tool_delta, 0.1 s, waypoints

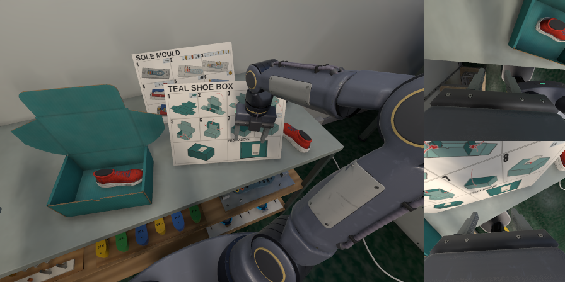R 124 476 408, 0 100 0, 99 0 -11, 75. L -503 420 137, 0 100 0, 93 0 36, 45. Base. Head -21 50. Camera 630, 0 77 64, 100 0 0

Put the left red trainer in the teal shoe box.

R546613499499501469500 L500499500 B500500500 E502500
